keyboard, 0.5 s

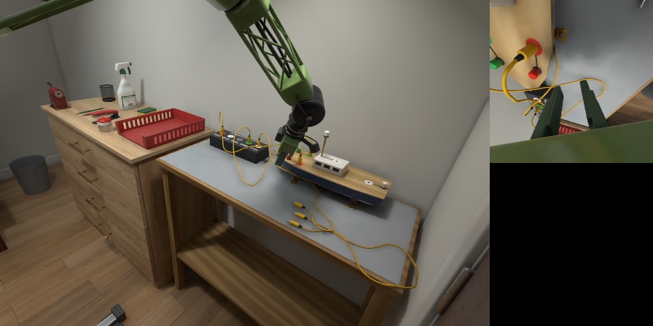R 142 398 765, -17 91 37, -28 32 -90, 31. Base. Camera 1345, 3 48 88, 100 -6 0

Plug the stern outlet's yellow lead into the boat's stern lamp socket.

> d44 f11 s95 k3 e11 j27
